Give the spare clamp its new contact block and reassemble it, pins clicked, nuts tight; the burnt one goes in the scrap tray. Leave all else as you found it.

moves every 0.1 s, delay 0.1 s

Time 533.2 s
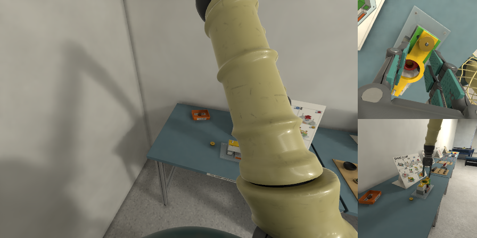C539 R605637379500600500502500400038e525493353

R453500521500464500500
R453503521500464500500
R454506520500464500500e490494490
R455509519500464501500e492497493
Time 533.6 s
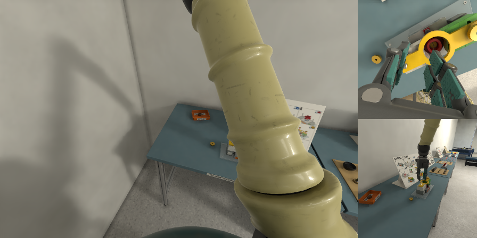C539 R585638388501600500553499415038e517490347

R455513520500465501500e495500498
R456518520500466501500e499503503
R460525517500469500500e502507508
R468532514501475500500e507513514
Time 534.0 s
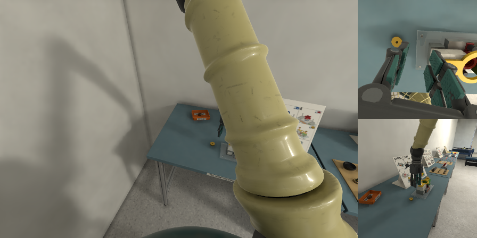C539 R566643396501600499588499453038e513490346

R477534510501482501500e511516518
R488528505500491501500
R496518501500497501500
R499508500
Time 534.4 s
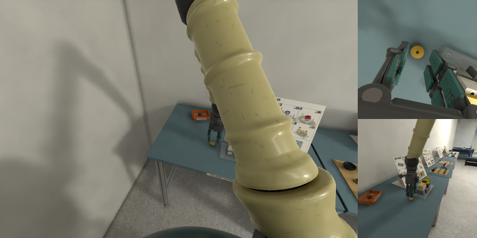C539 R555657401501600499598499480038e514497352

hold
hold
R501509499
R502518499
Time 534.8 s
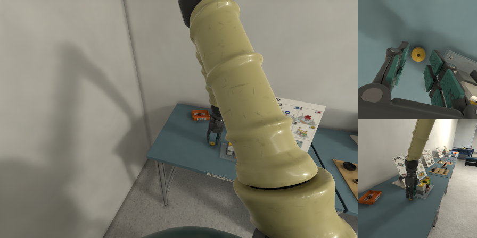C539 R555659401500600500598500481038e516497354

R502519499
R501515500
R500508499501500500500
hold
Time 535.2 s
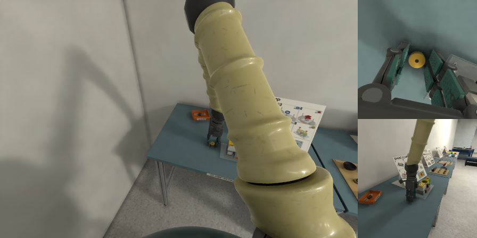C539 R556666401500600499598500481038e520502358

hold
hold
R499500500500500500483
hold
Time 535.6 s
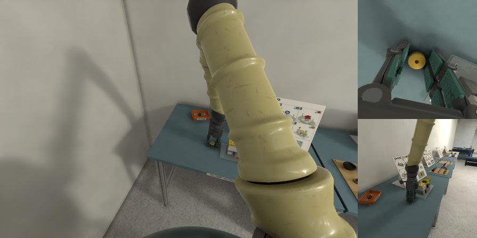C539 R556667401500600500598500481038e521502359

R500499500
hold
hold
R500500500500500500495
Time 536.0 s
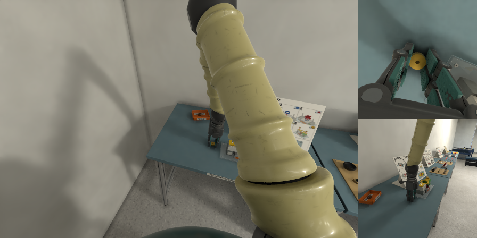C539 R556667401500600500598500481025e521502359

hold
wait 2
R499495499
R500490499
R501483499500497500500
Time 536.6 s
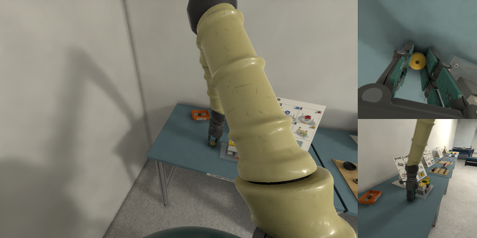C539 R556666401500600500598500481025e521501358

R503476498500492500500e495485487
R508469494500479500500e506476482
R513466490500466499500e523468479
R518468487500457499500e536467479
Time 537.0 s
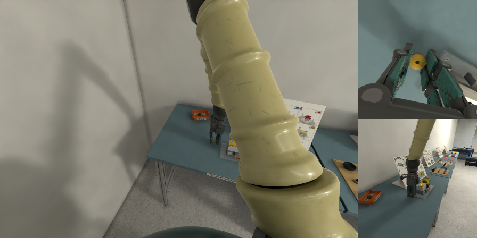C539 R557657400500600500600500496024e522494353

R520473487499453500500e541471481
R520479486499450500500e544475482
R519482487500450499500e544478482
R520484486500450499500e545482482
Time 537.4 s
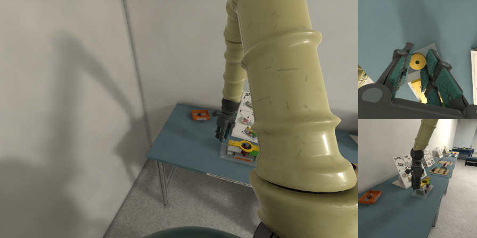C539 R565645394500600500580500560024e540481344

R520487486500450499500e545485483
R519491487500452499500e542489485
R516494489500458499500e537493487
R511498492499470500500e527497492
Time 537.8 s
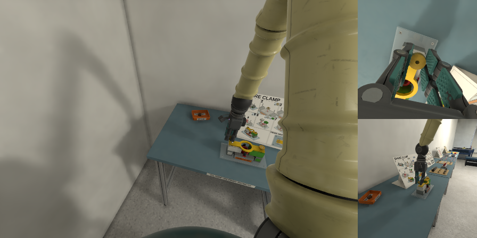C539 R574640388500600501518499598024e559474337

R507501494499482500500
R503501498500491500500
hold
R499500499
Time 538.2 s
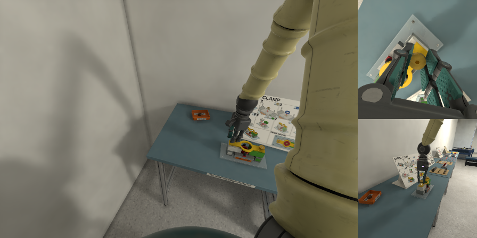C539 R578640386500600500486500599024e568473335

hold
hold
hold
R500502500
R501505500
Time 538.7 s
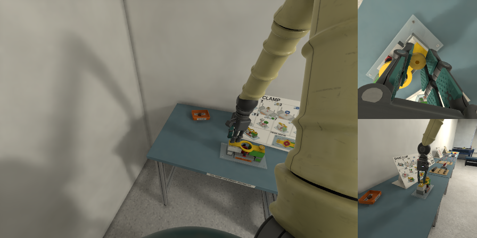C539 R577640386500600500486500599024e568473335

R501506500
R500504500
R499504500
R499505499
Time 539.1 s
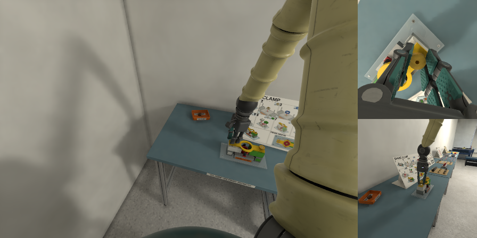C539 R578642386500600500486500599024e569475336

R500506500
R500506500
hold
hold
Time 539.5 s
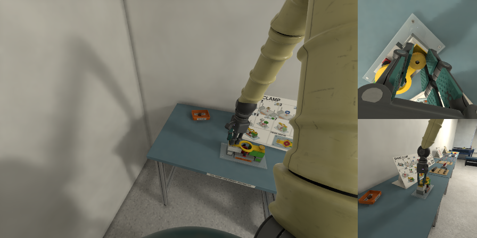C539 R578644386500600500486500599025e569476338

R500502499500524500500
R500502499500548500500
R499502499499558500500e463503509
R499502499499558500500
